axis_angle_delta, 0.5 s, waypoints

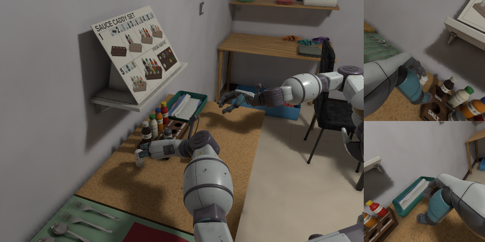R 715 -408 95, 74 42 -53, 50 -87 1, 58, tips 21 19 153, 30 97 155, 6 97 154. L 890 33 110, 58 -60 -55, -71 -70 0, 57, tips 21 -19 153, 30 -97 154, 5 -97 155. Base. Camera 487 792 768, 30 -79 -53, -94 -35 0

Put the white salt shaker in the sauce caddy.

right position: 0.0 0.0 0.0; rotation: -0.32 0.48 -0.82 0.1; gripper: 5.8; thumb: 0.0 -0.1 0.0; index: 0.0 0.0 0.0; middle: 0.0 0.0 0.0
left position: 3.6 4.0 -3.1; rotation: -0.11 -0.05 -0.99 2.0; gripper: 5.8; thumb: 0.0 0.0 0.0
base: 0.0 0.0 0.0
